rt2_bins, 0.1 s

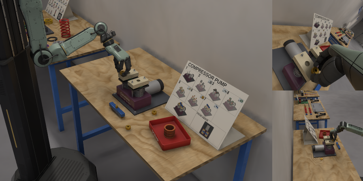R 434 211 192, 0 -1 -100, 96 -28 0, 24, tips 23 34 149, 31 78 150, 7 76 150, -14 51 68. Base. Camera 1029 -1315 1103, -27 80 -54, 95 31 -1

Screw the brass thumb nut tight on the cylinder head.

0 128 128 128 128 129 152 178 128 128 128 128 129 128 128 129 128 128 127 131 128 128 128
